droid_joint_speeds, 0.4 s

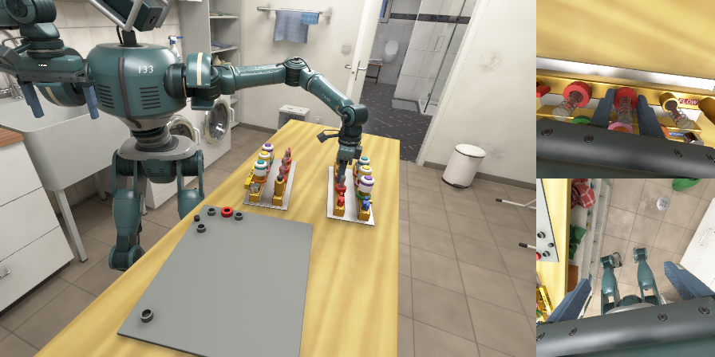R joints 122 28 -88 107 -58 97 -98, 347 -63 1152, 0 0 -100, 0 -100 0, 110. L joints 62 107 -78 82 -80 76 -138, 247 672 921, 0 0 -100, -92 39 0, 33. Torso joints 387. Base. Camera 1007 332 1383, -84 11 -52, 9 99 6

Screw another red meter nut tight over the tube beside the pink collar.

[0.00, 0.00, 0.00, 0.00, 0.00, 0.00, 0.00, 0.00, 0.00, 0.01, 0.01, 0.02, 0.00, 0.01, 0.02, 0.59, 0.000, 0.000, 0.000, 0.000]
